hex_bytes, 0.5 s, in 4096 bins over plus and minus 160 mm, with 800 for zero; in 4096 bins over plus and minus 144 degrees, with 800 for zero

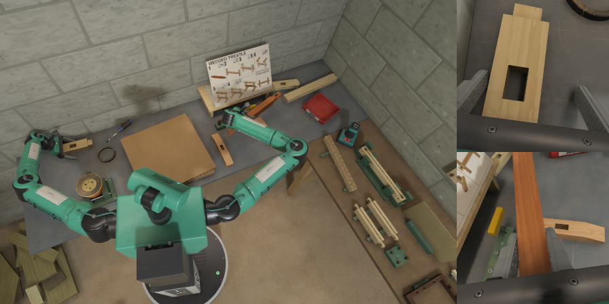R 185 1303 933, 59 61 54, 68 -1 -73, 32. L -830 1511 800, 59 79 19, 32 0 -95, 109. Base. Camera 1527, 4 88 47, 100 -5 0

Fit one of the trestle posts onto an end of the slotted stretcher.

800800800800800800CD780380C80A8058038045FD800800800
